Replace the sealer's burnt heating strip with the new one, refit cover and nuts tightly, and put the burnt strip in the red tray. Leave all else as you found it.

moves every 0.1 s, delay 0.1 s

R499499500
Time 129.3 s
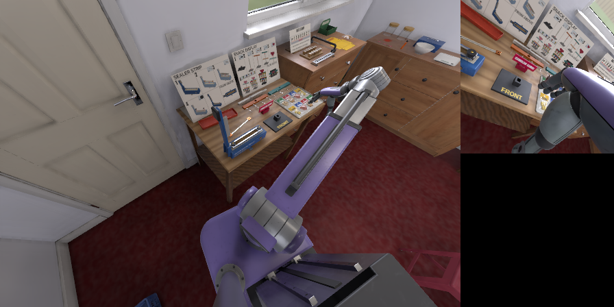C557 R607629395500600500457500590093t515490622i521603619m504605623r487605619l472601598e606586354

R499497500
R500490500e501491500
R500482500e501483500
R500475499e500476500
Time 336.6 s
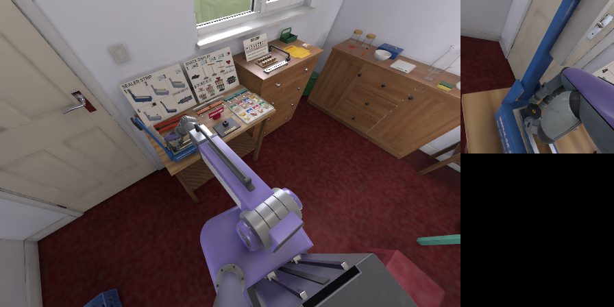C557 R415686379492599490402494518019t515529622i523564623m505563621r492530574l484531564e462635363

R501499500500517500500t501510497i499494499m500499500r500499496l500499496
R501499499500529500500t501508498i499495499m501500500r500499496
R501500499500539500500t501506498i500496499m500501500r500499496l500501499
R501500499501544500500t502505499i500497499r500500497l500501501
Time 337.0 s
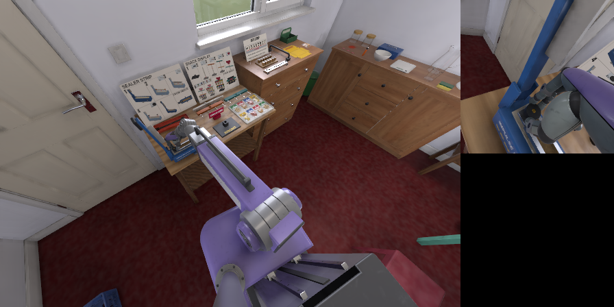C557 R415686379491599491408495540020t514528622i524564623m506563622r492529569l484530559e462635356

R500499499501544500500t503504499m500501500r500501499l500501503
R500499498501545500500t503503499i499498499r500501502l500501505
R500499498501545500500t503503500i499498500r500501503l500501506
R500499499501544499500r499501503
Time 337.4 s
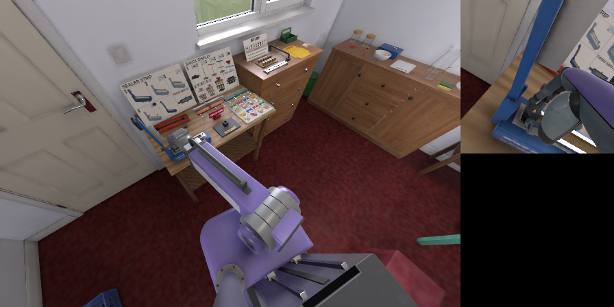C557 R415686379487599497448496585021t513528622i524564623m506565622r492529569l483531561e457634341

R499499500501542499500l500500502
R499499500501533500500t501501500i500499500r500500499l500500499
R500499500501522500500t500500499i500501500r501499498l500500498
R501499500501505499500t500500499m500501500
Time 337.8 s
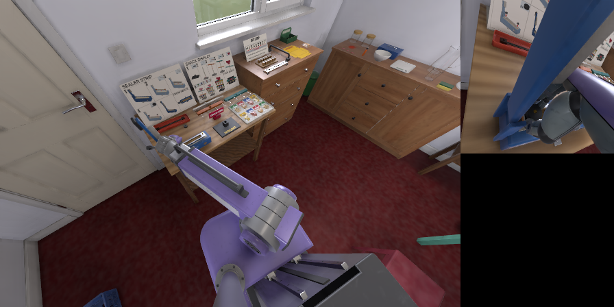C557 R415686379488599505501495600023t513527622i524564623m506565622r491530572l483531564e444634334

R501499501501488499500t500500499i500502500m500501500
R502499501500471500500t500499500i500502500m500502500r500500499
R502500500499459500500t500497500i500504500m500503500
R502499500499454500500t500496500i500505500m500504500
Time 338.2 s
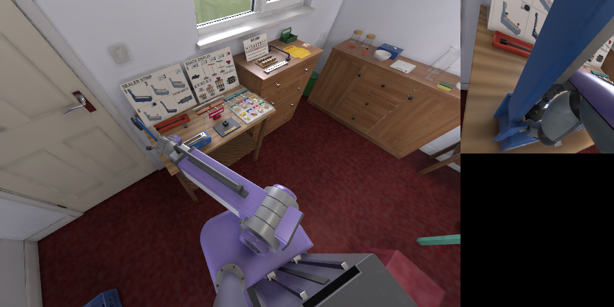C557 R415686379488599504489495599026t513525622i524565623m506567622r492529571l483531562e447634334

R502499501500453501500t501497500i500506500m500504500r499500502l500500502
R501498502500452501500t501499500r499501503
R501498502500452502500t502503500i500495499m500499500r499502507l500501509
R500497502500455502500t501506500m500496500
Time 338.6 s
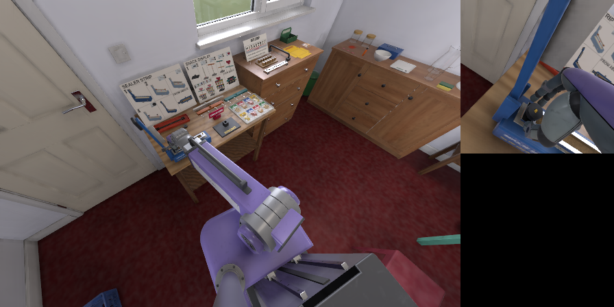C557 R415687379490599496431496572034t514522622i524571623m506571622r492530572l483531563e459634345

R500498502500458502500
R500498501499469501500t500505500i500498500m500496500l500501502
R501498501499483501500t500503499i500501500m499500500
R501499500499500501500t500511497i499497500m500497499r500499496l500500498
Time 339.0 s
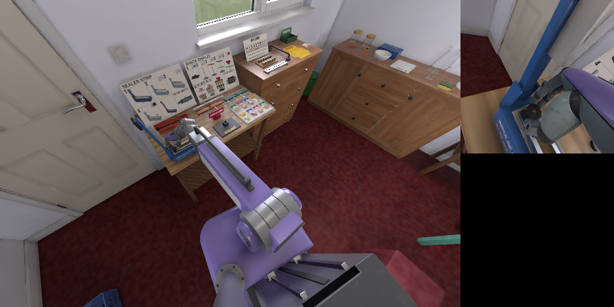C557 R415686379493599491403495523025t516526622i524565623m506567622r491532579l482532570e461635361

R501499500500514501500t501520492i499492498m500493497l501499496
R501499499500528500500t502526490i498489497m500489496r500499496
R501499499500538500500r500499496l502500496
R500499499500543500500t503525490i498488497m499490496r500499496l502500496
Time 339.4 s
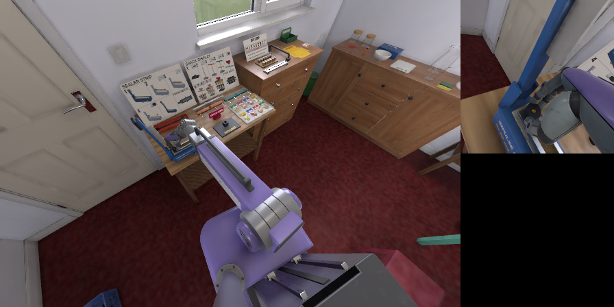C557 R415687379491599492408495540020t515529621i524564622m506564621r491531575l483531567e462635356

R500499499500545500500r500499496
R500499499501545500500t504523491i499489497m500491497r500499496l501499496
R500499499501545500500t504521492i499490497m500492497r500499496l500499496
R499499500501545500500t504519494i499492498m500493498r500499496
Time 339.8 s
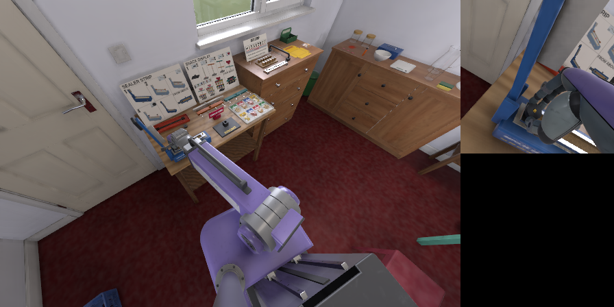C557 R415687379488599499454496589019t514530621i524564622m506564622r492529571l484531561e454634338

R499499500501542500500t503513496i499494499m500495498
R499498500502534500500t501505499i499498500m500498500r500500501l500500501
R499499500501522499500t501500500i500501500m500501500r500501502l500500502
R500499501500505499500
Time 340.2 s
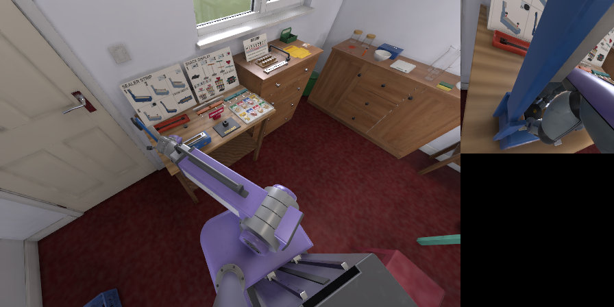C557 R415686379488599505501495600020t513529622i524564623m506565622r492529569l483530559e445635334

R501499501500488500500t502500500i500501500
R501499501500471500500t501500500i500502500m500501500
R501500500500460500500t501498499i500504500m500503500
R502500501500454500500t500496499i500504500m500504500
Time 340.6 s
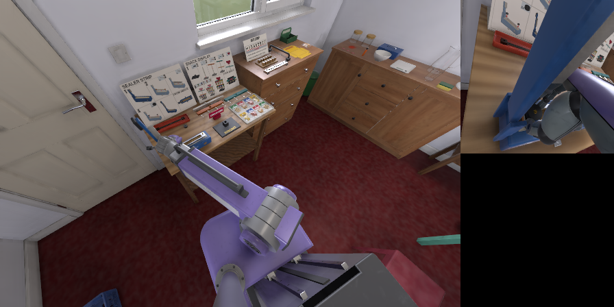C557 R415686379488599504489495599023t514527622i524565623m506566622r492530571l483530561e447634335

R502499502500453501500t500496499m500503500
R502498502500453501500i500502500r500500502l500501502
R501498502500453501500t501501501m501500501r500502507l499502510
R500498501499455501500t501504501i500497500m501497501
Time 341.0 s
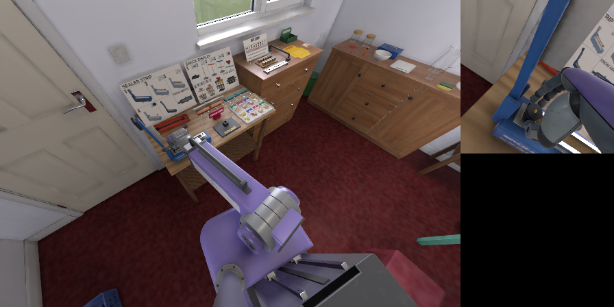C557 R415687379489599496431495572031t514523621i524569623m506570622r492530571l483530561e459635345

R500498501499458502500i500498501
R500498501499469502500t501505500i500498500m500496500
R501498501499481501500t500501500i500501500m500499500
Rt501507498i499498499m499497499r500499498l500500499
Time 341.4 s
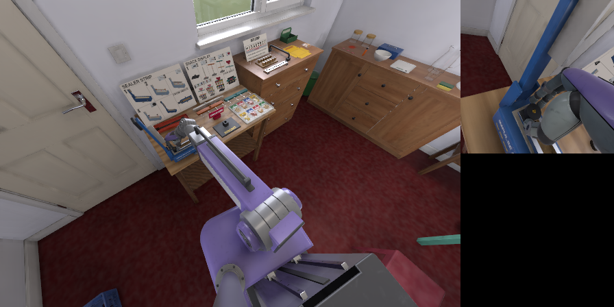C557 R415687379492599491403495525026t515526622i524567623m507567623r492532578l482532570e462635360

Rt501516495i499494498m499493497r500499496l501499497
Rt502524491i498489497m499489495l501499496
Rt503525490i499489497m500490495r500499496l502499496
Ri499489497m500491496r500499496l502500496
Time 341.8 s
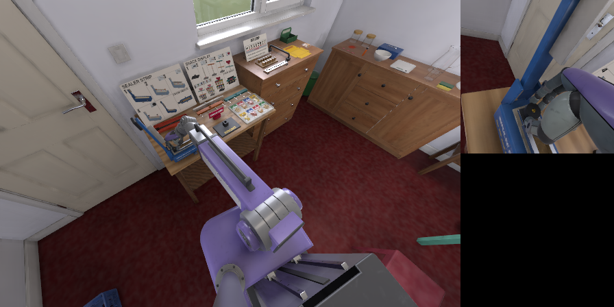C557 R415687379493599490402495519019t515530621i523565622m506562621r492531575l483531567e461635362

R500498499500504500500t503524490m500491497r500499496l501500496
R500498499500511500500r500499496l501499496
R500499499500522500500t503523491i498489498r500499496l500499496
R500499499500534500500t504521492i498491498m499492497r500499496
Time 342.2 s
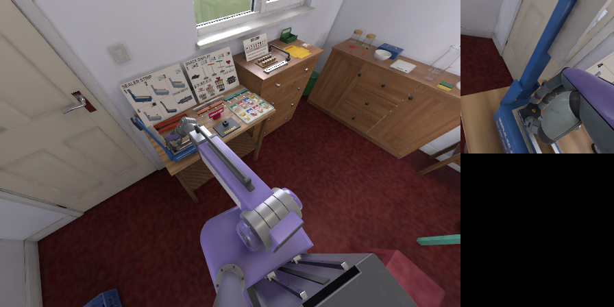C557 R415686379492599490404495529018t514530621i524564622m506562622r492530571l484530562e462635360

R500499499500542500500t504519493i499492498m499494497r500499496l500500498
R500499498501545500500t503515495i499494499m500496499r500499496l500501498
R500500498501545500500t503512496i500496499m500497499r500500496
R499500498501545500500t503511496m500498499r500500496l500501499
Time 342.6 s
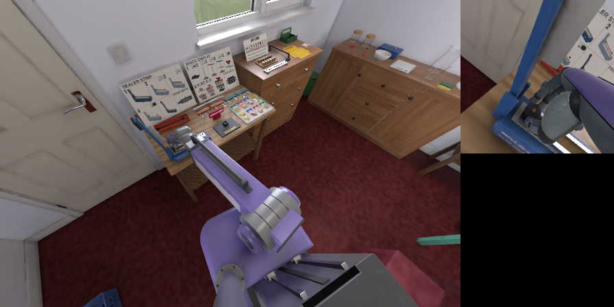C557 R415687379489599496435496576019t514530621i523565623m506563622r492528567l483530558e460634346

R499499499501545500500t503509497i500497499m500498499
R498499499501544500500t504508498r500500497
R498499500502538500500t502504499i500498500m500498500r500500499
R499499500502528500500t500501500i500500501m500499500r500500501
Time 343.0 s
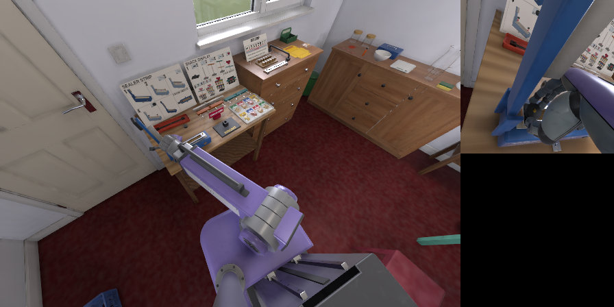C557 R415687379488599503490496599020t513529621i524565622m506564622r492529564l483531557e449634335

Rt501500500i500501500m500501500
R499499501500497500500
R500499501500480500500t502500500i500502500m500501500
R501500501499465500500t502500500m500501500
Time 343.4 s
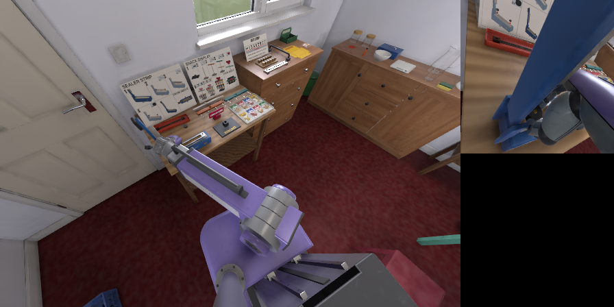C557 R415686379488599505501495600023t512527621i524565622m506565622r492529566l483531557e443635333

R501500500499456500500t502497499i500504500m500504500
R501499501500453500500m500504500
R502498502500453501500t500497500i500502500m500504500r500500501l500500501
R502498502500453502500t500498501i500502500m500503500r500500504l500500506
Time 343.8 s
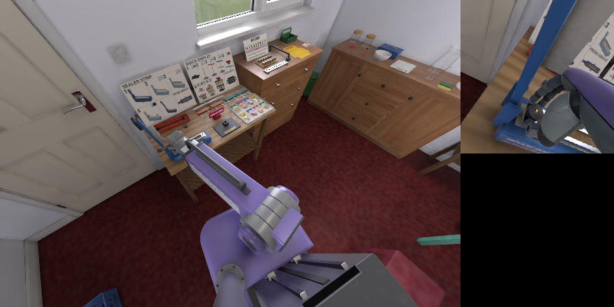C557 R415687379489599498444496583029t514525621i524569623m506569622r492529566l483531557e455634340

R501498502500454502500t501503501i500498500m501497500r499503512l499501513
R500498501500455502500t501504501i500496500
R500498501499463501500t501505500
R500498500499476501500t500501500i500500501m500501500l500501503
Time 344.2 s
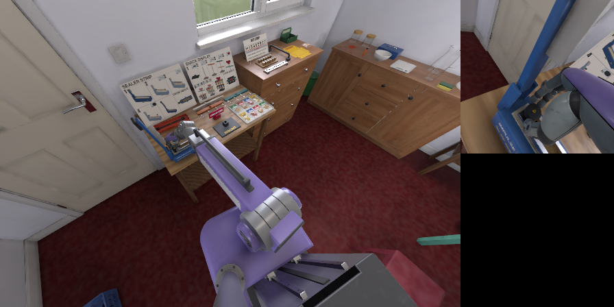C557 R415687379492599492406495534026t515526622i524567623m507567622r492531577l482532569e462635355

R501499500499492501500t500507498i499499500m499499500r500500499l501500500
R501499500499507500500t500517495i499495499m499494498r500499496l501500497
R501499500499521500500t502526490i498489497m499488496l502499496
R501499499500534500500t502526490i499490497m500490496r500499496l502499496
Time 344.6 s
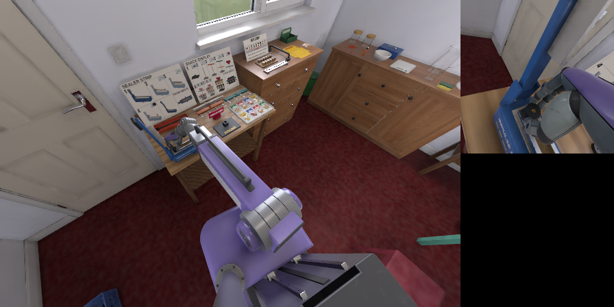C557 R415687379492599491404495529022t516528622i523565623m506564622r492531576l482532568e462635360

R500499499500542500500t502524491i499490497m500492497r500499496l502499496
R500499499500545500500t502523492r500499496l501499496
R500499499500545500500t503522492i499491498r500499496l501499496
R500499498501545500500t504521492i499492498r500499496l501499496
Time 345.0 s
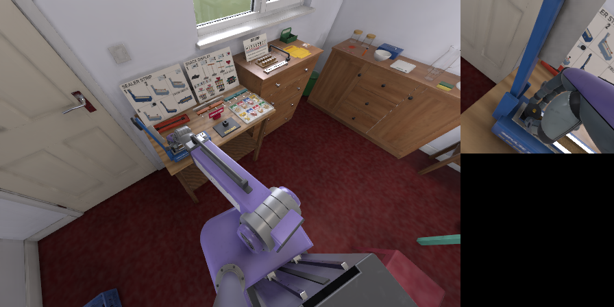C557 R415687379488599495435496576019t514529622i524563622m506564621r492530572l484530563e460634346

R499499499501544500500t504519494i499493499m500493498r500499496
R499499499501544500500t504516494i499494498m500494498r500499496l500500498
R499498500502539500500t502508498i499497499m500497499r500500499l500501500
R499499500502529499500t501500500i500500499m500499500r500501502l500500502
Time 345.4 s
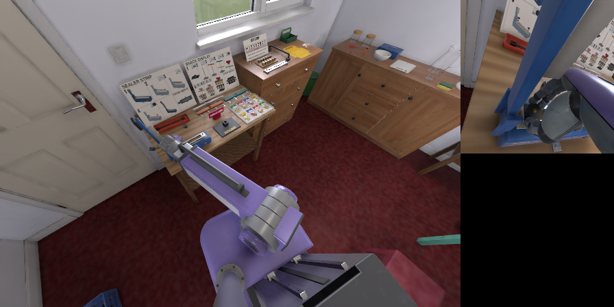C557 R415687379488599503490496599020t514529621i524564622m506565622r492529568l484530559e449634335

R499499501501513499500i500501500m500500499l500500502
R500499501500496500500t501500500m500501500
R501499501500480500500t501500500i500502501
R501500501499465500500t501500500m500501500
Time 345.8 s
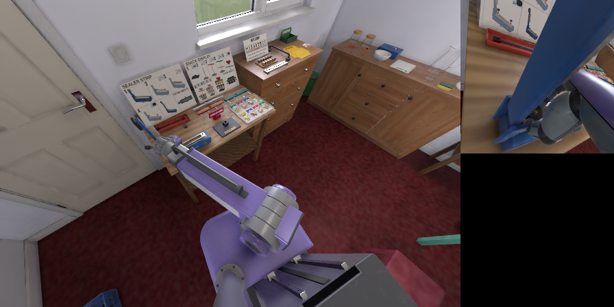C557 R415687379488599505495495600024t514527622i524565622m506566622r492530571l483530561e446635334

R502500500499456500500t500496499i500504500m500504500
R502499501500453501500m500503500
R502498502500453501500t499496499
R501498502500453501500t500498500i500502500m500502500r500500503l500501504
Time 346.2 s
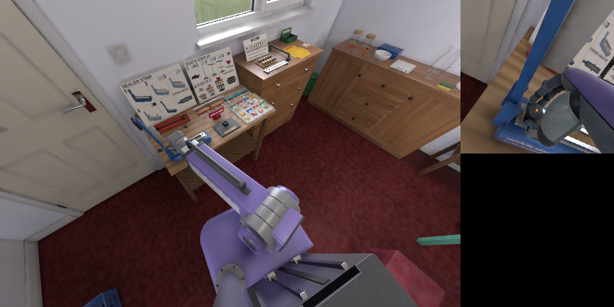C557 R415687379489599497444496582030t514524621i524569623m506569622r492530571l483530561e456635340

R501498502500454502500t501504501i500498501m500499501r499502507l499503510
R500498501500455502500m500497501
R500498501499464502500i500496500
R500498500499476501500i500497499m500499500r500500501
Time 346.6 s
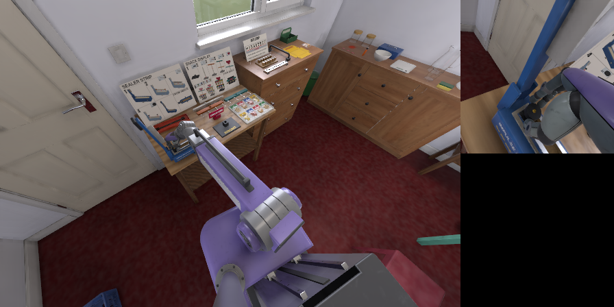C557 R415687379492599492406495534027t515526622i524568624m506568623r491532578l482532569e462635355

R501498500499487501500t501507498i499494499m500498499r500499499l500500501
Rt501514496i499492499m500495498r500499496l501499497
R501499500t502521492i498488497m500491496r500499496
Rt502523492i498488497m500491497r500499496l502499496
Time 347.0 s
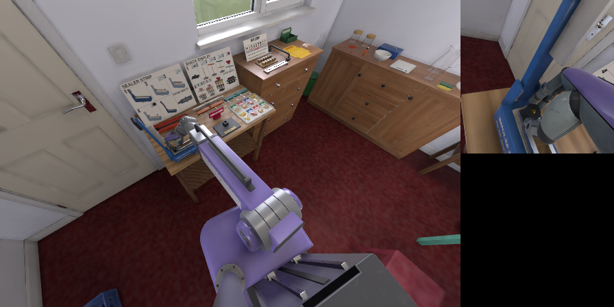C557 R415686379492599490402494518020t515528622i524564623m506563621r491531576l483531567e462635362

Rt502521493i498487497r500499496l501499496
R501499500500501500500t502518494i499488497m500495499r500499496
R501499500500508500500t501516495i499490498m500497499r500499496l501499496
R501499500500517499500t501512496i499492498m500499499r500499496l501500496
